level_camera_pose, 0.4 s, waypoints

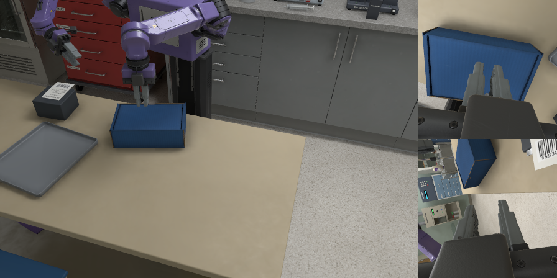R -518 704 1317, 69 43 -58, -44 89 14, 30. L -210 677 988, 0 100 -7, -100 0 -1, 12. Base. Camera 1716, 0 64 76, 100 0 0
R371676579569543442456589514030 L448669497500600493400500499012 B500500500

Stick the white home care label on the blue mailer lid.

R351677578547540422479592534030
